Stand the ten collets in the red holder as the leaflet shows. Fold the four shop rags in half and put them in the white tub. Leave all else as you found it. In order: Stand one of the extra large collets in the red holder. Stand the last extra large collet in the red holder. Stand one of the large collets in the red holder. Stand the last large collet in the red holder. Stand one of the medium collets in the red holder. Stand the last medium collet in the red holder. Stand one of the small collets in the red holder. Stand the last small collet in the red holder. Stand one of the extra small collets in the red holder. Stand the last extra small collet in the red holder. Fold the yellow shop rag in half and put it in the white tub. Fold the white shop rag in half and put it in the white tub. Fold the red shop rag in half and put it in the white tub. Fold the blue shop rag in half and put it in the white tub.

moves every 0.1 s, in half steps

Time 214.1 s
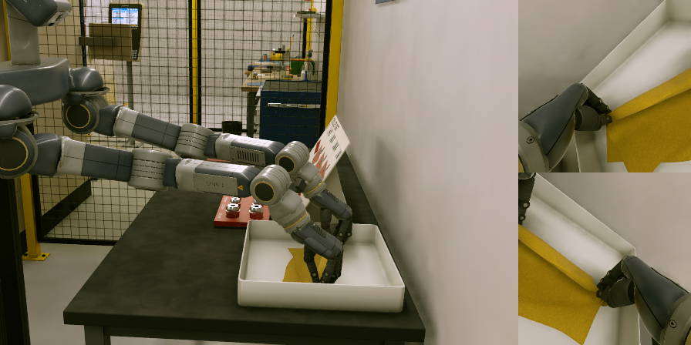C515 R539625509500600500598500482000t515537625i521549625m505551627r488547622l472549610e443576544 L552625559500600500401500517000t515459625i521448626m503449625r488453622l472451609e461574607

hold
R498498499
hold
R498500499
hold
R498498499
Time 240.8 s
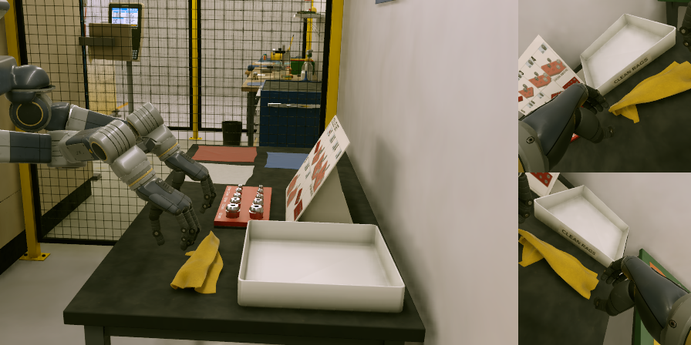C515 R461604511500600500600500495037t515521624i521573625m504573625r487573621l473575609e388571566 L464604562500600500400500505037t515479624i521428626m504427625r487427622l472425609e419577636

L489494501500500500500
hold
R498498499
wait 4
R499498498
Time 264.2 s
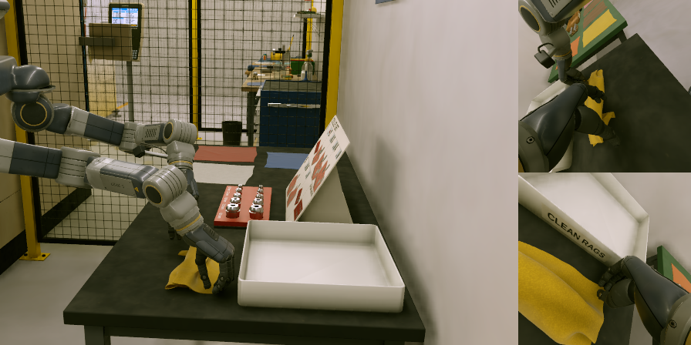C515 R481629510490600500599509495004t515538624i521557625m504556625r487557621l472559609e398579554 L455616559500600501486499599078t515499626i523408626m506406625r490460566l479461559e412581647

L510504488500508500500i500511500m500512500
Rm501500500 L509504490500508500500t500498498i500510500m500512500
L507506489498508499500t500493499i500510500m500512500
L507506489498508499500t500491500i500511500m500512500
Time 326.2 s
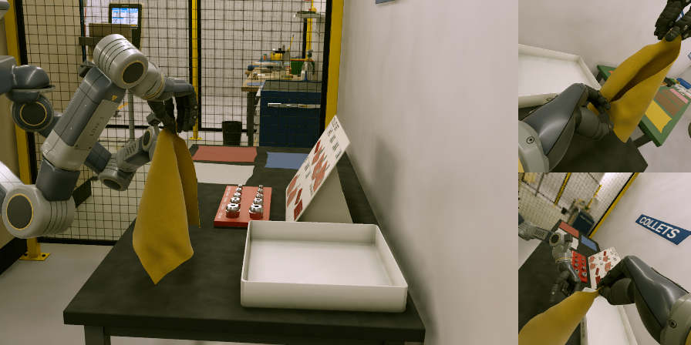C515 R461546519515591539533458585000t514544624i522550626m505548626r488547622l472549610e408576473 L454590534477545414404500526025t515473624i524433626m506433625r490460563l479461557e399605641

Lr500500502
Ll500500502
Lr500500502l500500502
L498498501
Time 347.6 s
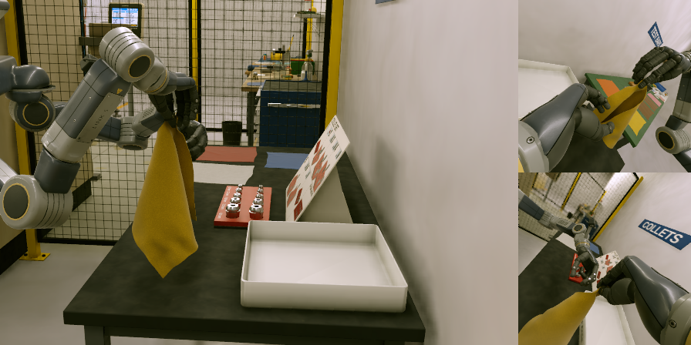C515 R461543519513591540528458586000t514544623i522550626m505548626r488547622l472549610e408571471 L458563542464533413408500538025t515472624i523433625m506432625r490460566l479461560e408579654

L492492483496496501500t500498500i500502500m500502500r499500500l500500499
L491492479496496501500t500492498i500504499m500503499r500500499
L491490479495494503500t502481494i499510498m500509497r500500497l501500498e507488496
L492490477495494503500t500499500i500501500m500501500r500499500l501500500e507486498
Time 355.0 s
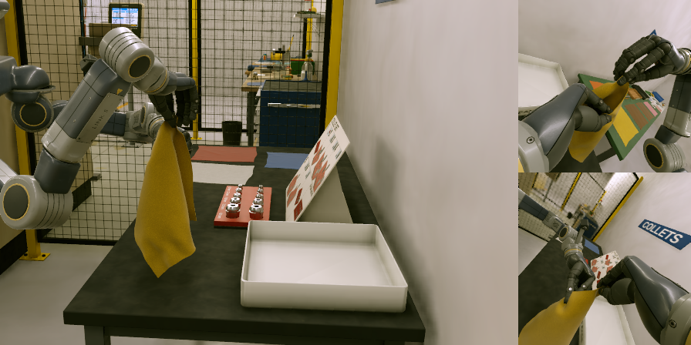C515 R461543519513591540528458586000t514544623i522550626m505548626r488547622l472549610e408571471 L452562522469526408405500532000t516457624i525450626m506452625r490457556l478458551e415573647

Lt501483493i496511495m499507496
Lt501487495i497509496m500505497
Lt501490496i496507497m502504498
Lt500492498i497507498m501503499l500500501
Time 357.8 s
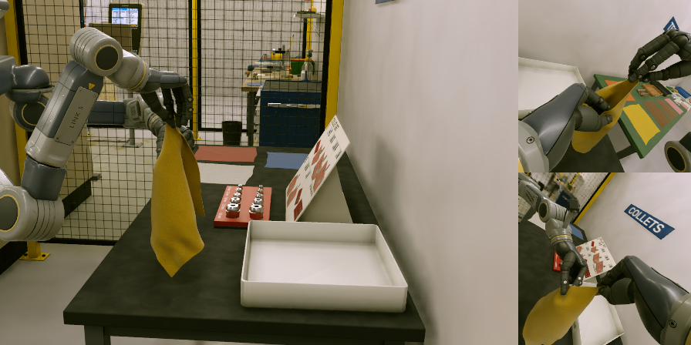C515 R461544519530591530547459578000t514544623i522551626m505547626r488547622l472549610e405576468 L454566531479543412403498523000t517458625i526447626m506451625r490459562l478460556e413563654

R498496499497510497500 L497506510507498498500
R498496501499510498500 L499506512507498498500e496488507
R498496501499508496500 L499506512506498500500e496488507
R496496501499508496500 L499506512506498500500e498488506
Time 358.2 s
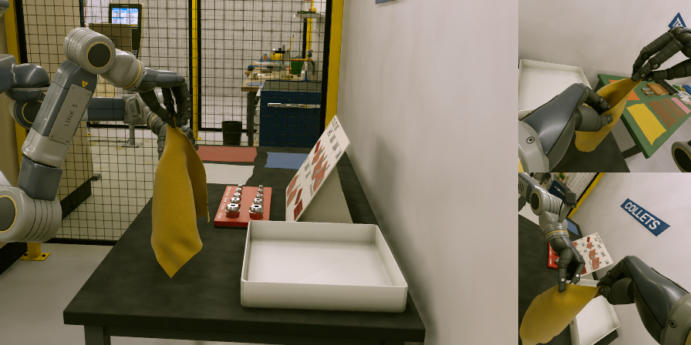C515 R461544520534590526551459576000t514545623i522551626m505548626r488547622l472549610e404576467 L454566533481546414402498521000t518459625i526446627m506451625r490459562l478460556e412560655

R496496499499510498500 L499508510507498498500e497492503
R498494499499510498500 L499506510507496498500
R496492499499508498500 L497506512506496500500
R496496499499508498500 L497512512508498500500
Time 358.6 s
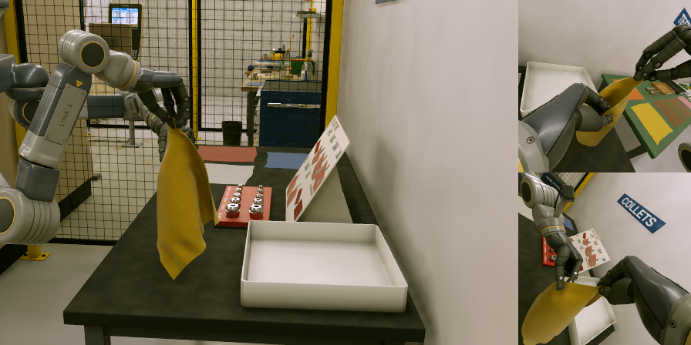C515 R461544520537590522556459572000t514545623i522552626m505548626r488547622l472549610e404577467 L455567535483550415402499519000t519459625i527446627m507450625r490459562l478460556e412558656

R498492499499510498500 L499510512509498498500
R498498499502496501500 L499498498498500499500
hold
hold
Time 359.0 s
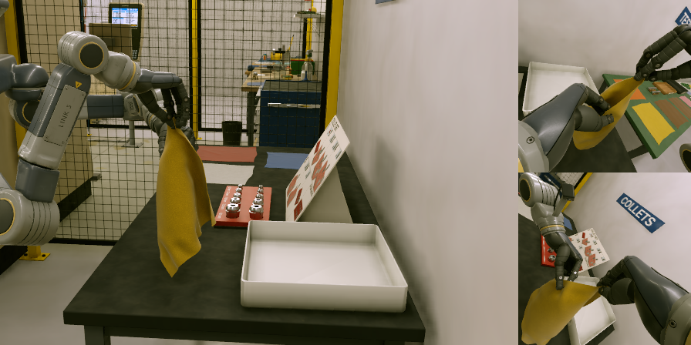C515 R461544520537590522556459572000t514545623i522551626m505548626r488547622l472549610e403577467 L455567535484551415402499518000t519460625i526447626m507450626r490459562l478460556e412557656

hold
R496498501
L496500501
hold
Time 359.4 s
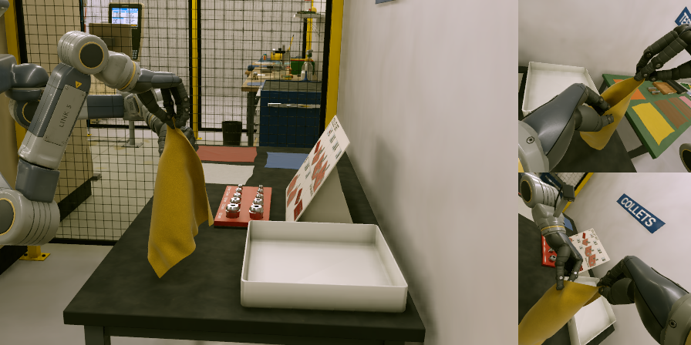C515 R461544520537590523555459572000t514545623i522551626m505548626r488547622l472549610e404577467 L455567535483551415402499518000t519460625i526447626m507450626r490459562l478460556e412558656

hold
hold
hold
hold
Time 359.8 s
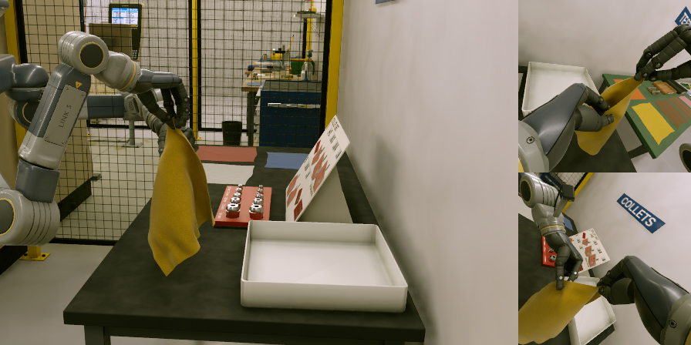C515 R461544520537590523556459572000t514545623i522551626m505548626r488547622l472549610e403577467 L455567535483551415402499518000t519460625i526447626m507450626r490459562l478460556e412558656

hold
hold
hold
hold
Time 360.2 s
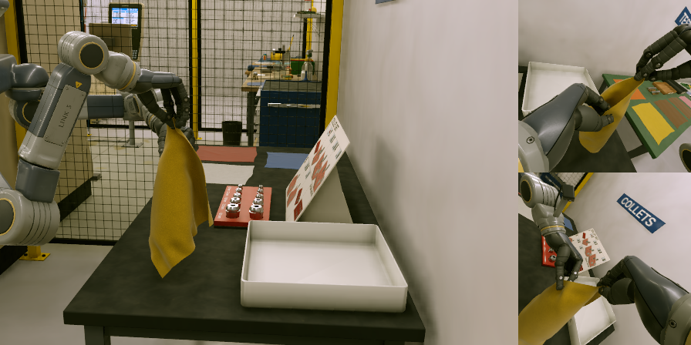C515 R461544520537590523555459572000t514545623i522551626m505548626r488547622l472549610e403577467 L455567535483551415402499518000t519460625i526447626m507450626r490459562l478460556e412558656

hold
hold
hold
hold
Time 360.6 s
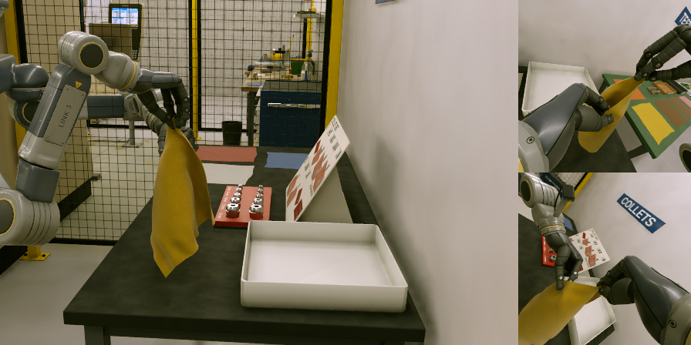C515 R461544520537590523555459572000t514545623i522551626m505548626r488547622l472549610e404577467 L455567535483551415402499518000t519460625i526447626m507450626r490459562l478460556e412558656

hold
R498498501498502499500 L497500503
R498498501498504499500 L498500506
R496496501498506499500 L500500508502498501500
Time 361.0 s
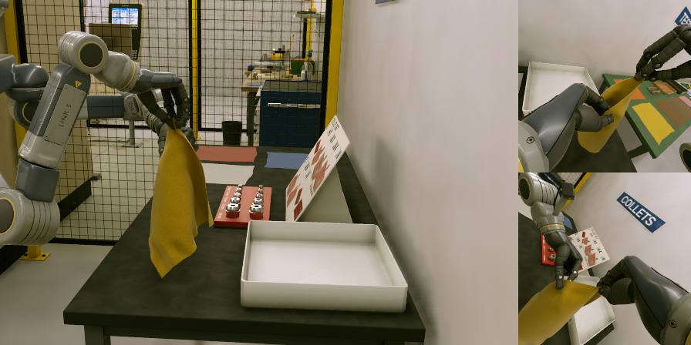C515 R461544520538590521557460572000t514545623i522551626m505548626r488547622l472549610e404577467 L455567535483551415402499519000t519460625i526447626m507450626r490459562l478460556e411558656

R496496501499510498500 L499502510504498499500
R496496499499512498500 L499502510507498498500
R498498499499512498500 L501504511506498500500
R498496499497510497500 L501504511506498500500
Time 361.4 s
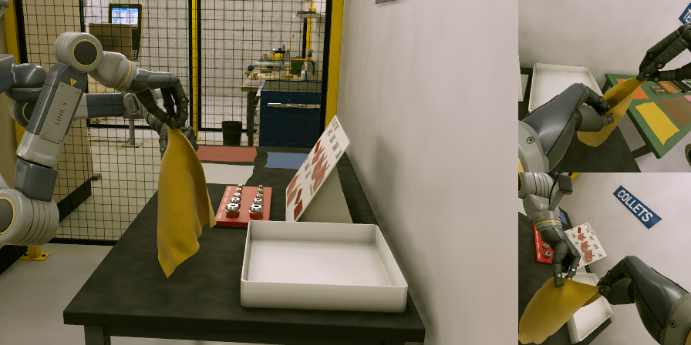C515 R461544520540590517562460568000t515545623i522552626m505547626r488547622l472549610e403577466 L455568537485554417401498517000t519460625i526446627m507450626r490459562l478460556e411556657

R498496499497510497500 L501504513506496500500
R496494499499512498500 L501506513506496500500
R496494499499512498500 L500506515507498498500
R496494499497512497500 L501506513507498498500
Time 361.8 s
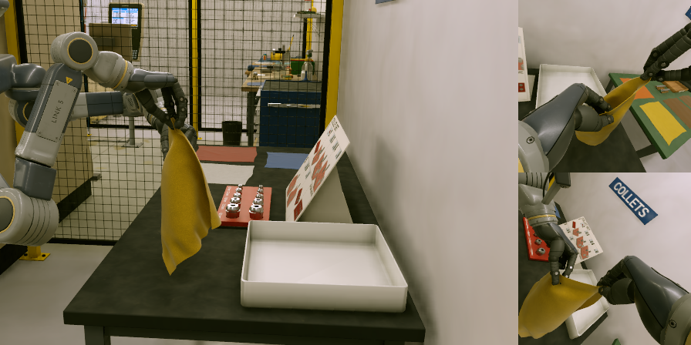C515 R461545520543589512566460563000t515545623i522552626m505547626r488547622l472549610e403577466 L456568539487557419401499515000t519460625i526447626m507450626r490459562l478460556e410554658

R498496499497512497500 L501506513506498500500e497488503
R498496499497510497500 L501506513506498500500
R496496499499510498500 L501504513507496498500
R497494497499512498500 L501506513
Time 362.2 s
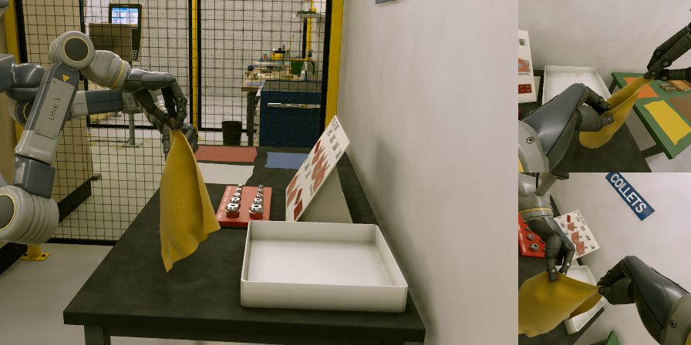C515 R460545520545589507570460558000t515545623i522552626m505547626r488547622l472549610e403576466 L457569541489560421401499513000t519460625i526447626m507450626r490459562l478460556e410552658

R499494498497512497500 L500506515506498500500
R499494498497512497500 L500506515508498500500
R496496499497512497500 L501504513507498498500
R496496499499510498500 L501506513506496500500
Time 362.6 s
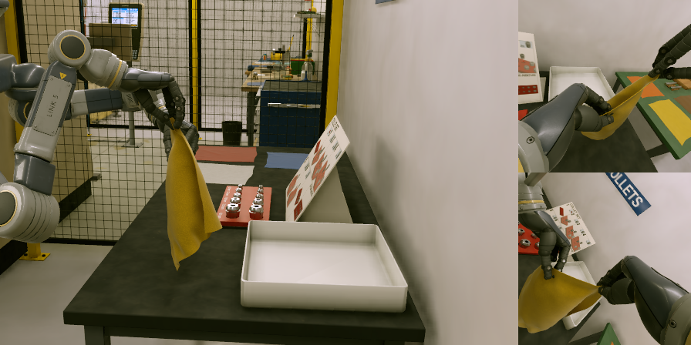C515 R461545520547588501574460554000t515545623i522552626m505547626r488547622l472549610e404575466 L457569544490563423401499511000t519460625i526447626m507450626r490459562l478460556e409551659

R498494499499510498500 L501506513506496500500
R499494498497512497500 L501506513507498498500
R497494497497512497500 L500506515507498498500
R497494497497512497500 L502506515506498500500
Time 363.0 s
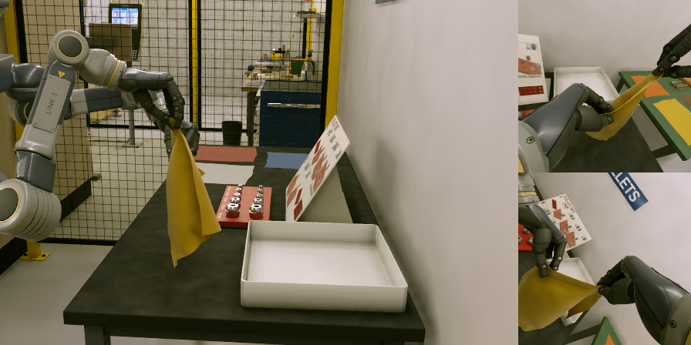C515 R461545520549587496578459547000t515545623i522553626m505547626r488547622l472549610e405573466 L458570546493566425400500509000t519461626i526447626m507449626r490459562l478460556e408549660

R498496499497512497500 L502506515506496500500
R498498499498512499500 L503504513506496500500
R497496497498512499500 L501504513506498500500
R497496497497512497500 L501504513507498498500
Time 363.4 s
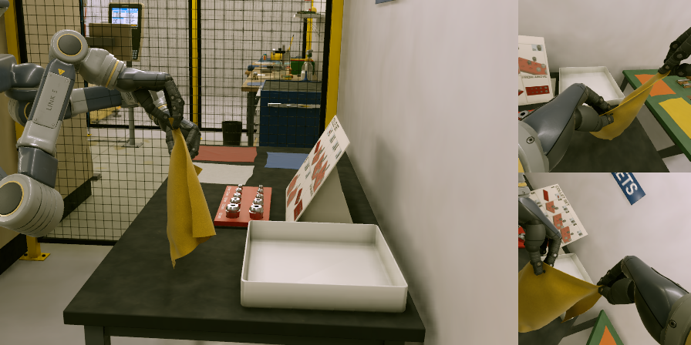C515 R461545520549587490581459541000t516545623i522553626m505547625r488547622l472549610e406571467 L459571548494569428400499507000t519460626i526447626m507450626r490459562l478460556e408548660

R498496499497510497500e502486499 L501506513507498498500e495486503
R499494498497510497500 L500506515506496500500e496484501
R497494495497510497500 L501506513506496500500e497492503
R497494497499508498500 L501506511
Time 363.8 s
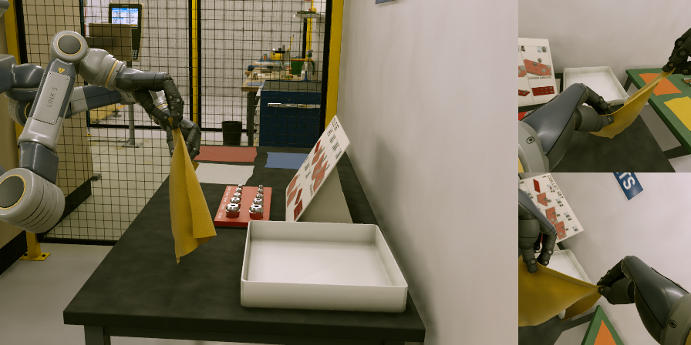C515 R461545520549586485583458536000t516545623i523553627m505547625r488547622l472549610e406569467 L459571550496572430400500505000t519461626i526447626m507449626r490459562l478460556e407545661

hold
L499502504502500501500
hold
hold
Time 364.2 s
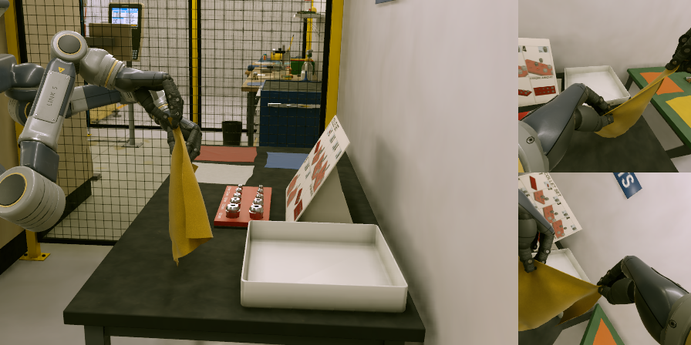C515 R461545520550585484584458535000t516545623i522553627m505547625r488547622l472549610e406569467 L460572551496572431400500505000t518460626i526448626m507450626r490459562l478460556e407545661

hold
hold
hold
R499496498500502500500
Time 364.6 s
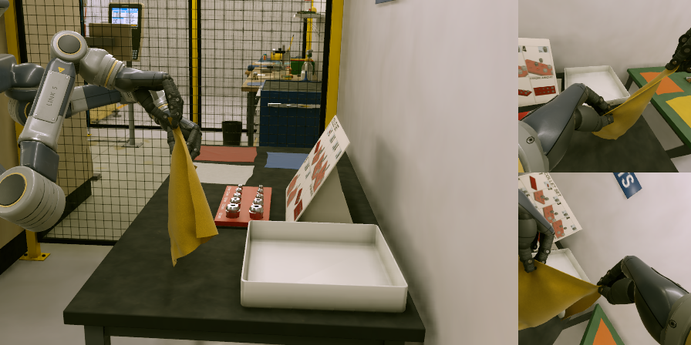C515 R461545520550585484584458535000t516545623i522553627m505547625r488547622l472549610e406569467 L459572551496572431400500505000t518460626i526448626m507450626r490459562l478460556e407545661

hold
hold
hold
hold
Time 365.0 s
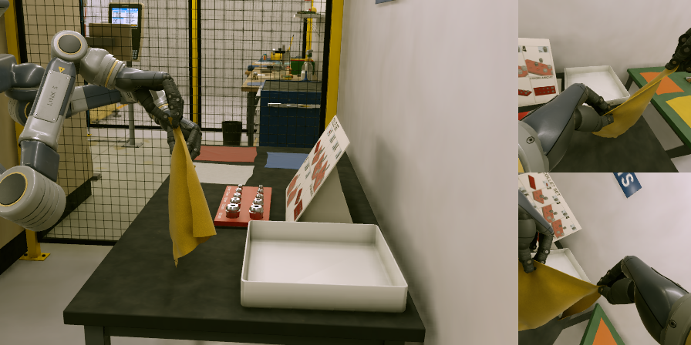C515 R461544520549585483584458534000t516545623i522553627m505547625r488547622l472549610e407569467 L459572551496572431400500505000t518460626i526448626m507450626r490459562l478460556e407545661

hold
hold
hold
hold
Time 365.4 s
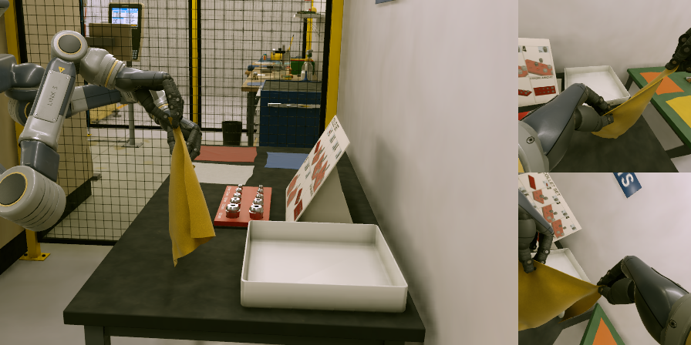C515 R461544520549585483584458534000t516545623i522553627m505547625r488547622l472549610e407569467 L459572551496572431400500505000t518460626i526448626m507450626r490459562l478460556e407545661

R497498497
hold
hold
hold
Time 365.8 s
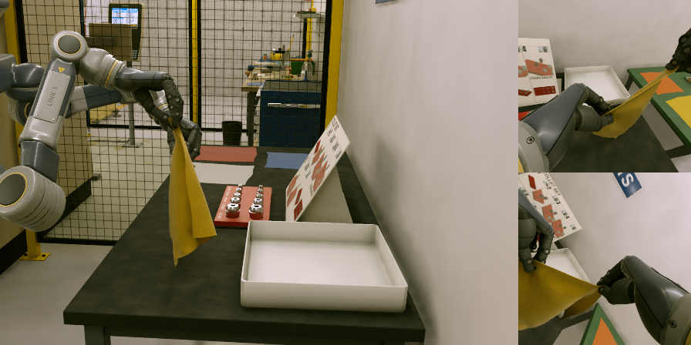C515 R461545520549585483584458534000t516545623i522553627m505547625r488547622l472549610e406569467 L459572551496572431400500505000t518460626i526448626m507450626r490459562l478460556e407545661

hold
hold
hold
hold
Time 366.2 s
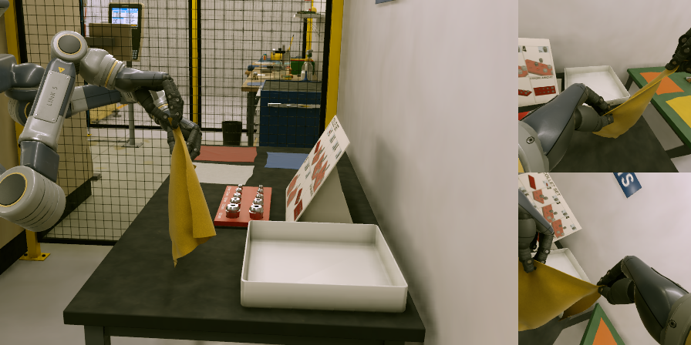C515 R461545520549585483584458534000t516545623i522553627m505547625r488547622l472549610e406569467 L459572551496572431400500505000t518460626i526448626m507450626r490459562l478460556e407545661

hold
hold
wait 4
R497494495
R498492493
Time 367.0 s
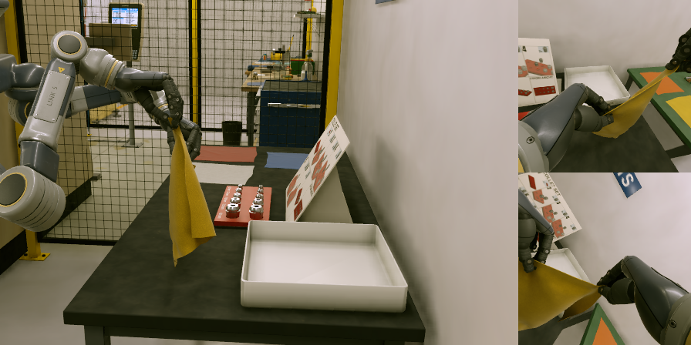C515 R461544520549585484584458534000t516545623i522553627m505547625r488547622l472549610e406569467 L459572551496572431400500505000t518461626i526448626m507450626r490459562l478460556e407545661

R499490489
R497488489
R497488487
R499488487
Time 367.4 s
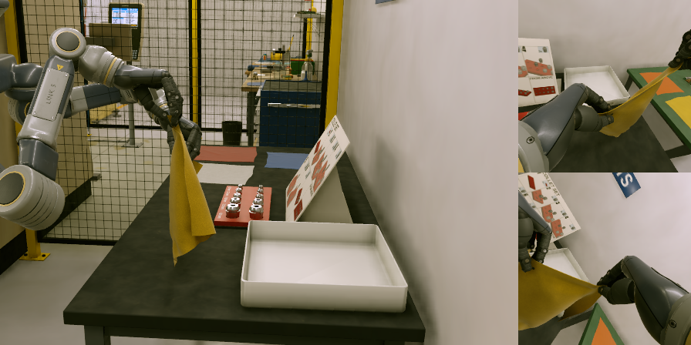C515 R461543518549585484584458534000t516545623i522553627m505547625r488547622l472549610e406568467 L459572551496572431400500505000t519461626i526447626m507450626r490459562l478460556e407545661

R499488487
R497486487
R498486485
R497488487
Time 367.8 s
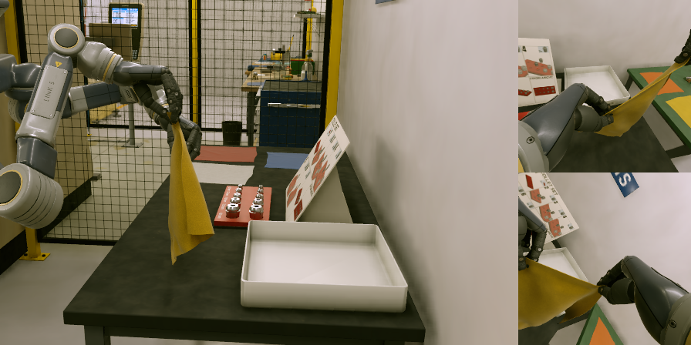C515 R461541516549585484584458534000t516545623i522553627m505547625r488547622l472549610e406567466 L460572551496572431400500505000t518461626i526448626m507450626r490459562l478460556e407545661

R497488487
R497488487 L499502504
R497488487
R497486487
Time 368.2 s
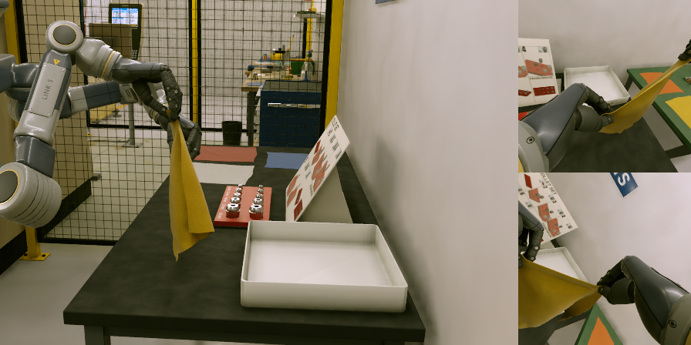C515 R461540514549585484584458534000t516545623i522553627m505547625r488547622l472549610e406566465 L459572551496572431400500505000t519461626i526447626m507449626r490459562l478460556e407545661

R497486487
R499490489
R499490489
R498490491
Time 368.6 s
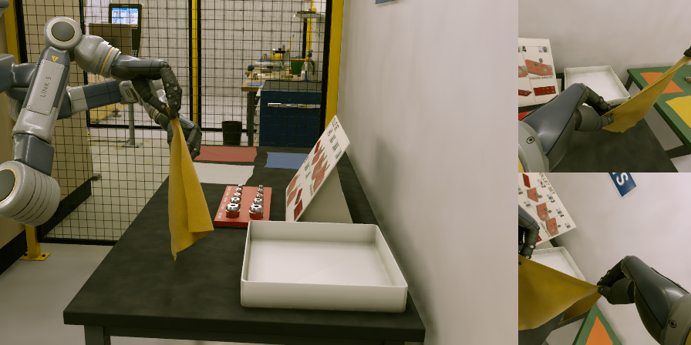C515 R461538513549585484584458534000t516545623i522553627m505547625r488547622l472549610e405565465 L460572551496572431400500505000t519461626i526448626m507450626r490459562l478460556e407545661

R498492491
R498492493
hold
R497494495
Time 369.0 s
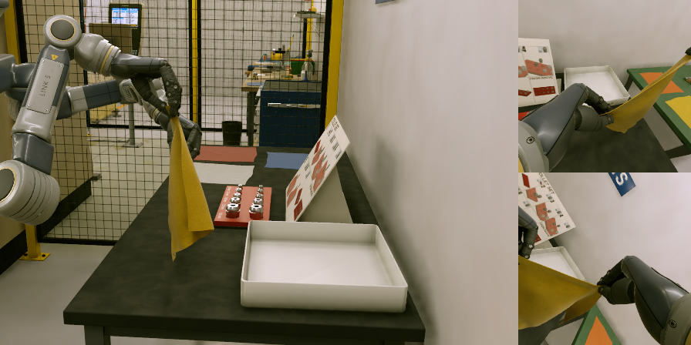C515 R461537512549585484584458534000t516545623i522553627m505547625r488547622l472549610e405565464 L459572551496572431400500505000t519461626i526447626m507450626r490459562l478460556e407545661

hold
hold
hold
hold
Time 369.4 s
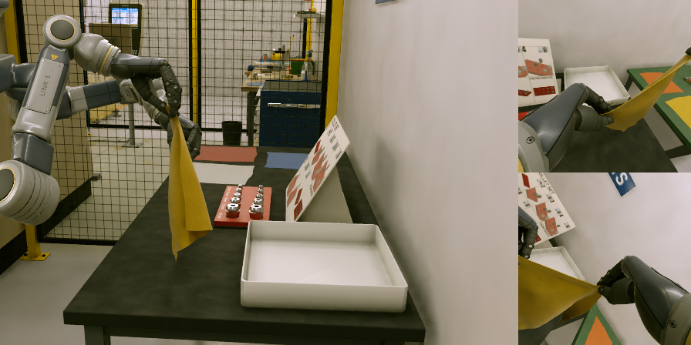C515 R461537512549585484584458534000t516545623i522553627m505547625r488547622l472549610e405565464 L459572551496572431400500505000t519461626i526447626m507450626r490459562l478460556e407545661

hold
hold
hold
hold
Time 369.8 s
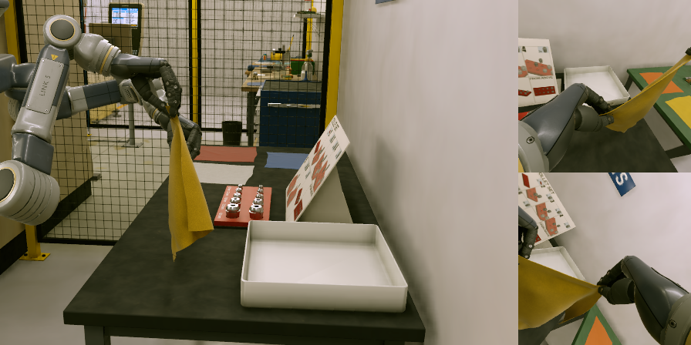C515 R461537512549585484584458534000t516545623i522553627m505547625r488547622l472549610e405565464 L459572551496572431400500505000t519461626i526447626m507450626r490459562l478460556e407545661

hold
hold
hold
hold
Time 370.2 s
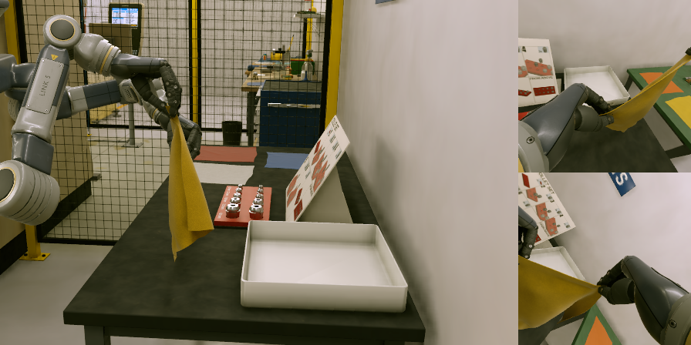C515 R461537512549585484584458534000t516545623i522553627m505547625r488547622l472549610e405565464 L459572551496572431400500505000t519461626i526447626m507450626r490459562l478460556e407545661

hold
hold
hold
L499502502t497491497m499504498
